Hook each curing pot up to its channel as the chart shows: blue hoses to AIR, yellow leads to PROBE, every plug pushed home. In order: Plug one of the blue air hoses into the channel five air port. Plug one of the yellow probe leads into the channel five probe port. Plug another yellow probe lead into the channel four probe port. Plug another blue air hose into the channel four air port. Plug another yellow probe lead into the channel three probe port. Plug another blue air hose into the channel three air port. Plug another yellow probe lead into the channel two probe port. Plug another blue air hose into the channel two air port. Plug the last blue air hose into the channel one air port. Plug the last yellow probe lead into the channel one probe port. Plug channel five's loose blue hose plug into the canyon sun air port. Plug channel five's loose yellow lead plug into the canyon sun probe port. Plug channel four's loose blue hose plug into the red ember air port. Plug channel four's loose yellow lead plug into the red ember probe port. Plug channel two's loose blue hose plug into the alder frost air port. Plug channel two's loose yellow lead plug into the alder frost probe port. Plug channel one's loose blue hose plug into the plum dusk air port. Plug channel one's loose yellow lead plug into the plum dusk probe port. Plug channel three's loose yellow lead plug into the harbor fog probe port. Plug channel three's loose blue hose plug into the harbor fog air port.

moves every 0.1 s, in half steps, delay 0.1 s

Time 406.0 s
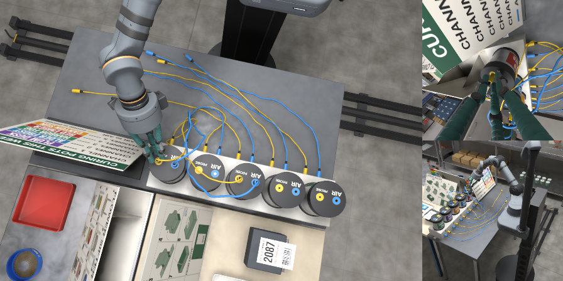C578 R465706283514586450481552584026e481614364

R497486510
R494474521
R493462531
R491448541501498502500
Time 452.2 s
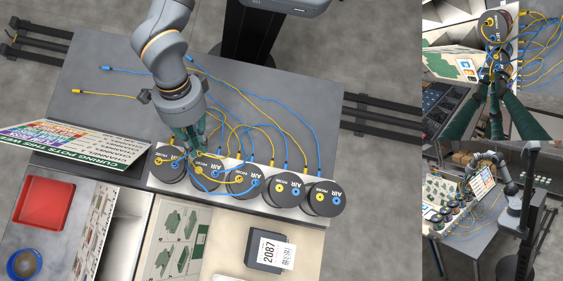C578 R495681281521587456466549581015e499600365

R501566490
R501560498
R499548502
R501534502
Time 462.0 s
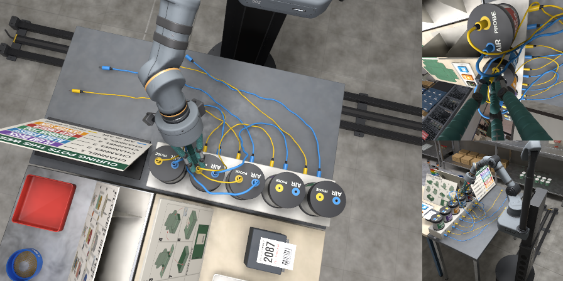C578 R493701276522586454467551580015e494609358

R487500488
R484500485
R481502486498502499500
R483500486
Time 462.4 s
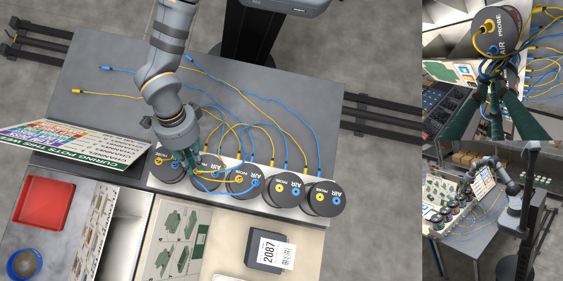C578 R491701273522586454467551580015e493611356

R486500490
R492500493
hold
R503498503
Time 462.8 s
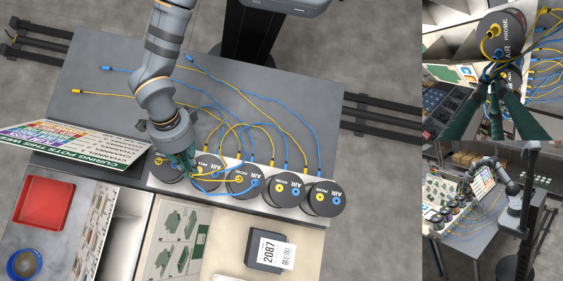C578 R489701272522586454468551580015e492612355

R509498511
R514498515
R518500518
R518498516e505496516
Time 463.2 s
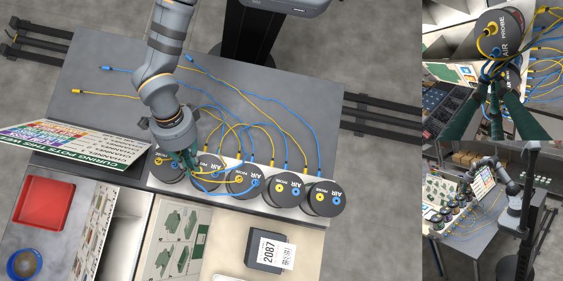C578 R491701274522586453468552579015e493610358

R515496513e504498516
R510498509e501500509
hold
hold
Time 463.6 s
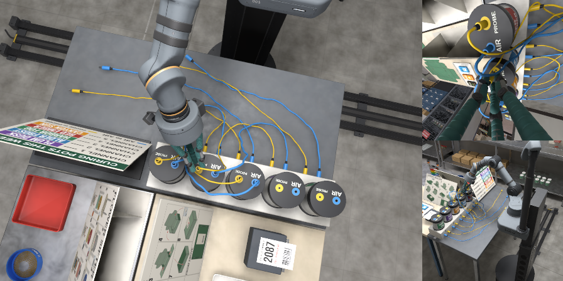C578 R493701276522586453468552580015e494610360

hold
hold
hold
hold
hold
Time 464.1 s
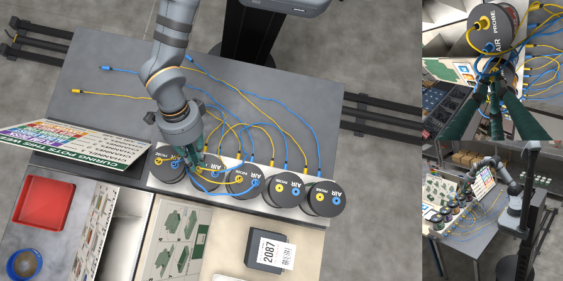C578 R494701276522586453468551580015e494610360

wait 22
R500498500
R500498500502500501500
R500502500
R500506500
R500508500
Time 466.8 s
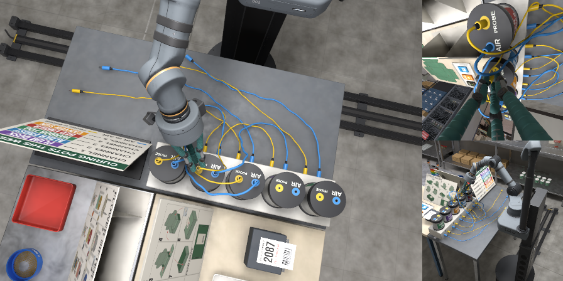C578 R494701276522586454468551580015e494610359

R500508500
R500508500
R500506500
R500506500
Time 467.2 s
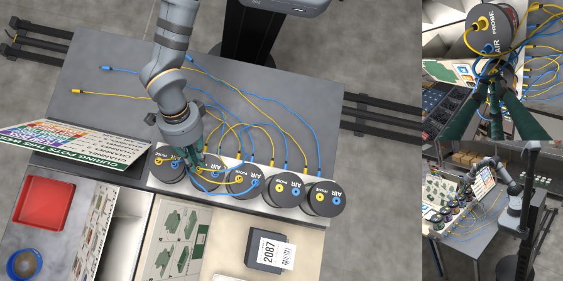C578 R494703276522586454468551580015e494611359

R500506500
R500506500
hold
hold
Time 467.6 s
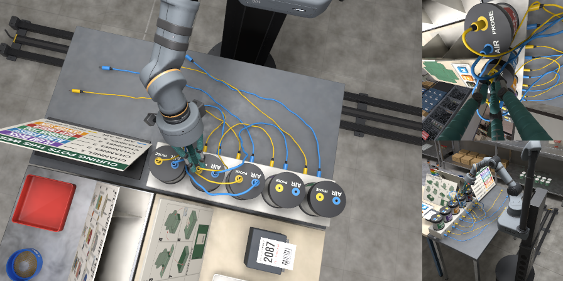C578 R494703276522586454468551580015e494611359

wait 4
R502508501
R502518501
R502522501
R502522501
R502522501
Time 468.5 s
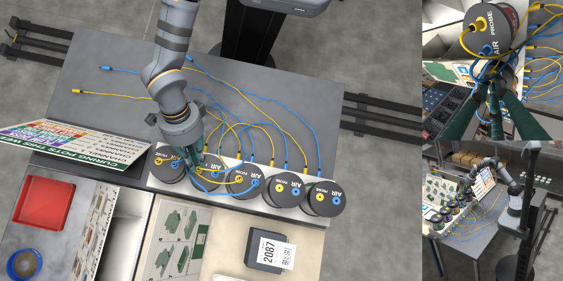C578 R494704276522585453468552579015e493612359

R502522501
R502522501
R504516501
R504520501
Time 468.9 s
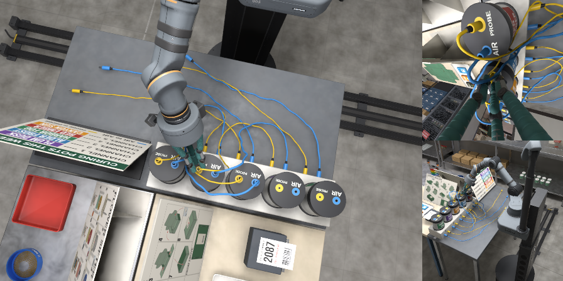C578 R494705276522585453468552579015e493612359

hold
R504522501
R504524501
hold
hold
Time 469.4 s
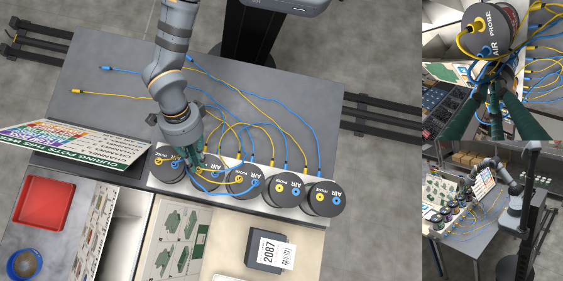C578 R494706276522585452468553579015e493612359

hold
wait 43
R501514502
R499506502506498500512
R499502502
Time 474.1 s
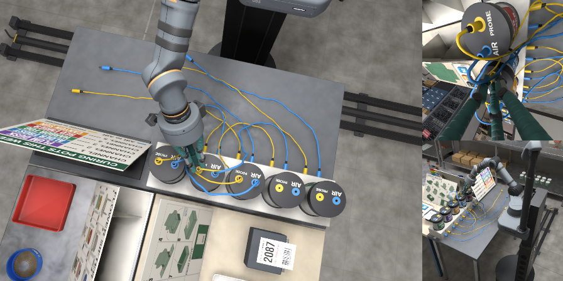C578 R494706276522585453468552579016e493612359

R500498500502500501512
R499490504
R496484511
R492472520
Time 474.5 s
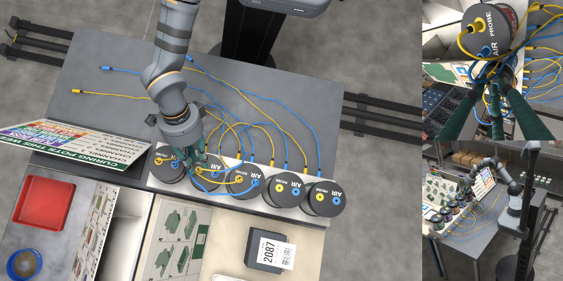C578 R493704277522586454468551580030e493611360

R487458529
R483446541502498501500
R482444551505498504496
R485456556512498508500
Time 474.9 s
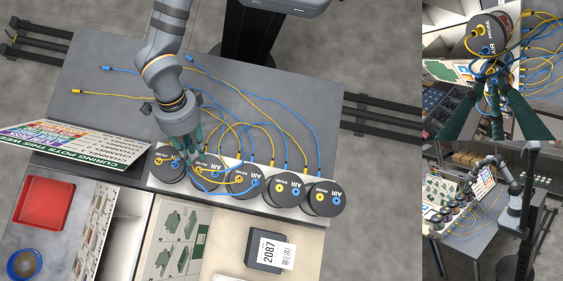C578 R491695284521586454467550580029e494604369

R490476560519496512500
R496498561524492516500
R499514565530492520500
R500520567531492522500
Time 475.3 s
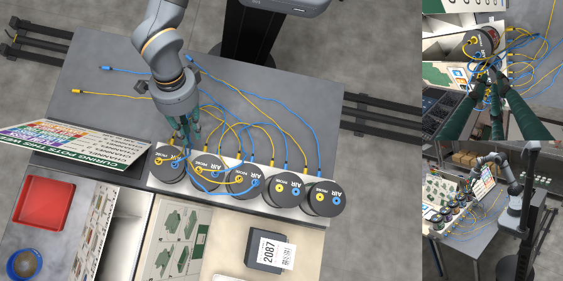C578 R489691297514593467460536584026e498599373

R500520567533492523500
R500520567533490523500
R499518565533490523500
R501518565533492523500
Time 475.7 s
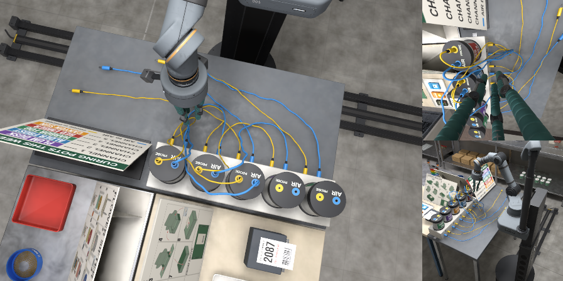C578 R489695312500599489451509587026e503597371

R500520567533492523500
R500520567533492523500
R500522567533492523500
R502532570532490525500
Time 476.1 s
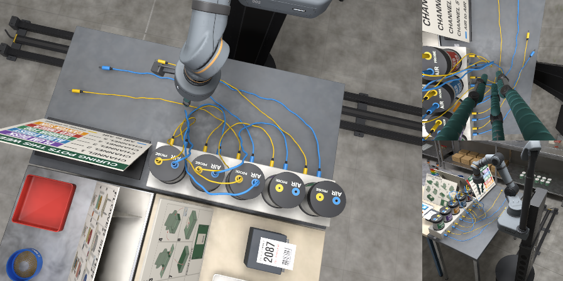C578 R489699326484598511447481583026e509597367

R503544572532490525500e526524462
R505558573533492523500
R504570575533492523500
R504576575533492523500
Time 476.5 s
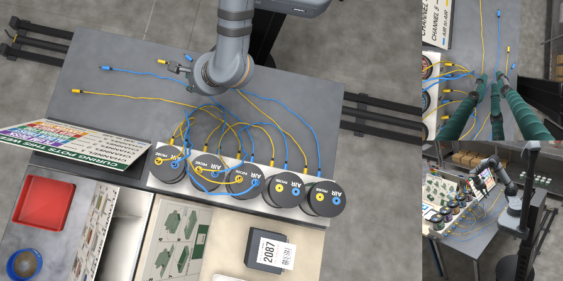C578 R489709341466589532447454572026e515604357

R507576573531492522500
R508576576529492521500
R506574575529490521500
R507574573530492520500
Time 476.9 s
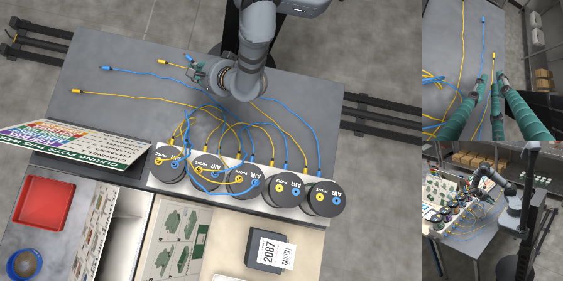C578 R491726358450572549454430555026e526621341

R506574569528492519500
R503574559523494515500
R499570550517496512500
R496564534511498505500
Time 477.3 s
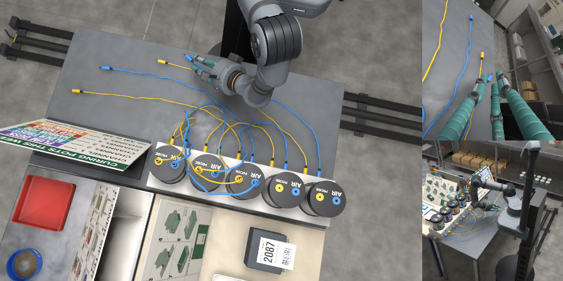C578 R492742372438553558462415537026e538647330

R494554521504498501500
R493538510
R494524505
R498512501
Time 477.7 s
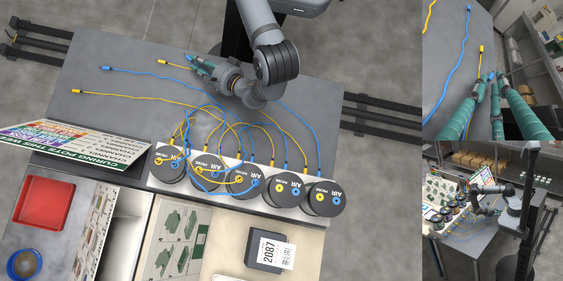C578 R490753376436549559464413533026e539658329

Re495500511
hold
hold
hold
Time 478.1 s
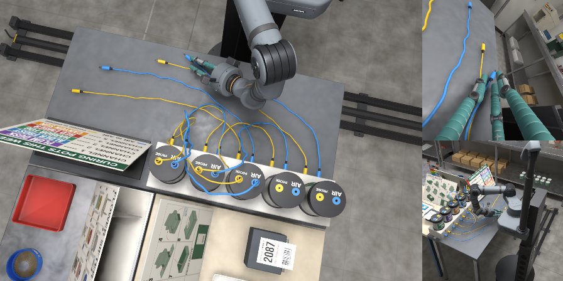C578 R490754376436550559463413534026e538658330

R499502504
R495502509
R495502511
R495502511
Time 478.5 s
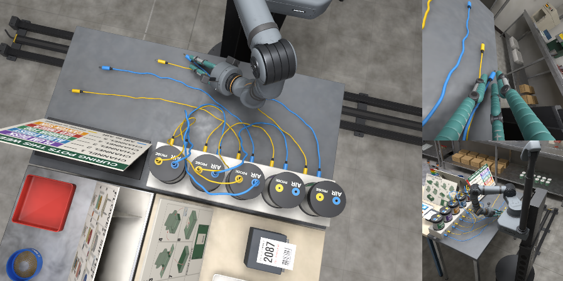C578 R489754377436550559463413534026e538658331

R495502511500498500500
R495502509
R495500509
R495502509
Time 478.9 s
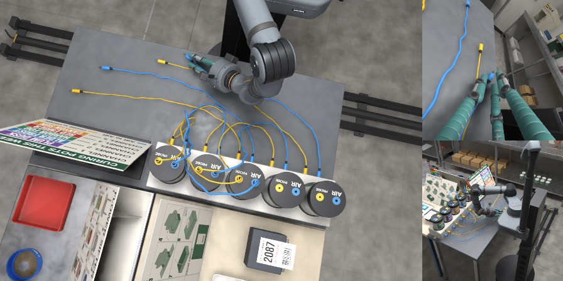C578 R488754379436550558463413533026e538659332

R495502509
R496504507
R497508503
R498510501
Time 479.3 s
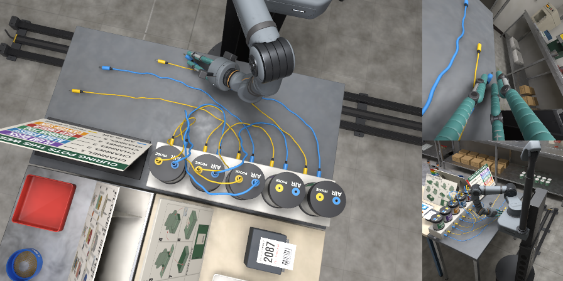C578 R487755381436550558463413534026e537660332

R499510502
R499510502
R498508501
R497508503
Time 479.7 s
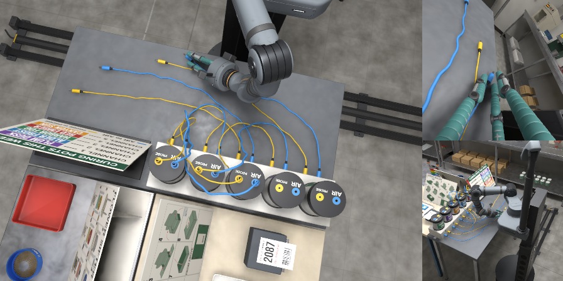C578 R487757381436550558463413533026e537662332

R497510503
R498510501
R500500500
hold
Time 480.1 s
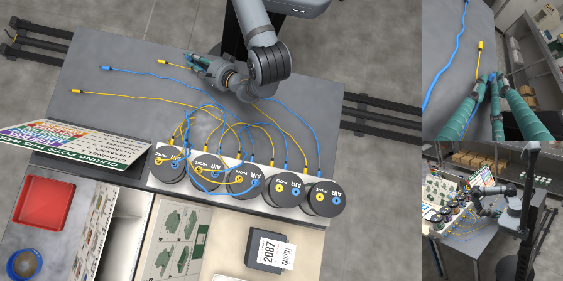C578 R487758382436549558464413533026e537663332

hold
hold
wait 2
R500504500
R500506500500498500474
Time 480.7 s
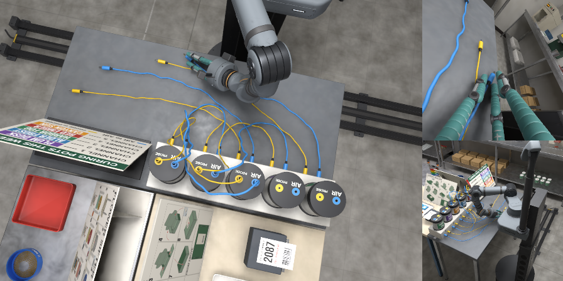C578 R487758382436550558463413534026e537663332

R500508500
R501510498
R498508499
hold
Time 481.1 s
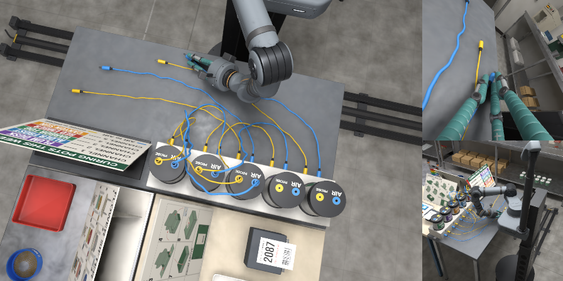C578 R487759382435549558463413533019e538664332

R498508499
hold
hold
hold
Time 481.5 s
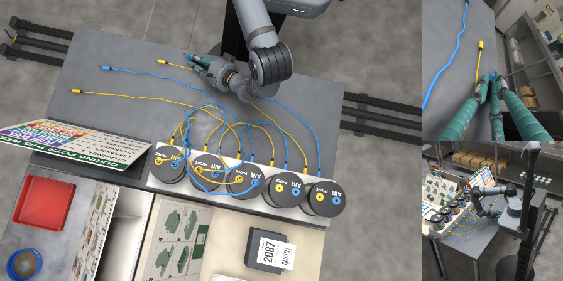C578 R487759382435549558463413533018e538664332

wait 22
R499496498497502497500
R501482496494502494500
R504458493492502493500
R509438486488502492500
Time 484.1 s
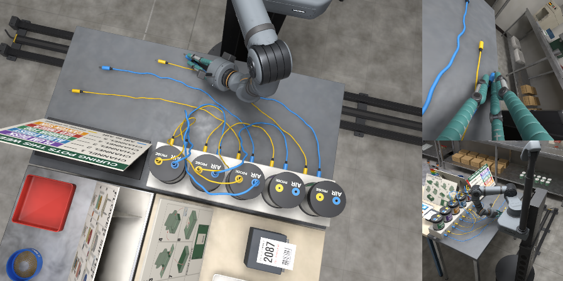C578 R487756381437553557461415536018e536656333

R516424474485506489500
R521418460481506486500
R527420446481506486500
R532422437481508486500e472388552
